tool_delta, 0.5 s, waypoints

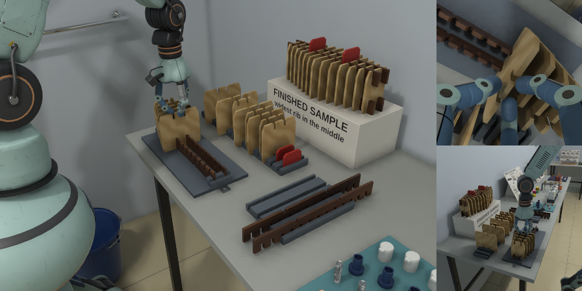R -135 454 954, 1 100 -2, -51 2 86, 17, tips 0 -17 147, 14 8 147, -14 8 146. Base. Camera 579, -3 52 86, 100 5 0

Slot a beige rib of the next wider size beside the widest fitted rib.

R437527471499500500499t500501501i501500501m501500500
